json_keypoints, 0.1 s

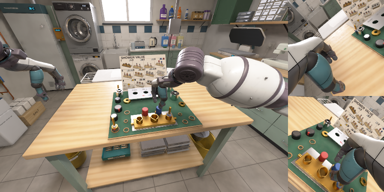R 654 -159 161, 1 3 -100, 97 22 2, 17, tips 22 32 153, 23 84 155, 9 54 92. L 722 318 236, 1 0 -100, -98 18 -1, 75, tips 21 -11 154, 30 -105 155, 6 -106 154. Base. Head -10 33. Camera 238 -15 482, 83 -14 -55, -17 -99 0
{"right": {"points": [652.1, -162.7, 280.5, 635.7, -163.6, 160.2, 671.5, -155.4, 160.8], "thumb": [21.6, 32.1, 152.7], "index": [23.0, 84.2, 154.6], "middle": [8.9, 54.2, 92.2]}, "left": {"points": [721.1, 318.4, 356.0, 675.2, 326.3, 235.7, 768.3, 309.6, 236.3], "thumb": [21.4, -10.7, 153.6], "index": [29.8, -105.5, 154.9], "middle": [5.9, -105.7, 154.5]}, "base": [0.0, 0.0, 0.000], "head": [-0.173, 0.577]}

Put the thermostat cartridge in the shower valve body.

{"right": {"points": [647.7, -111.5, 282.0, 631.3, -113.4, 161.7, 667.1, -104.9, 162.3], "thumb": [21.8, 31.8, 152.8], "index": [23.0, 84.5, 154.4], "middle": [8.9, 54.3, 92.4]}, "left": {"points": [720.8, 318.7, 356.0, 674.7, 326.5, 235.7, 768.3, 309.7, 236.3], "thumb": [21.6, -10.3, 153.6], "index": [29.7, -105.7, 154.9], "middle": [6.0, -106.0, 154.5]}, "base": [0.1, -0.1, 0.000], "head": [-0.173, 0.579]}
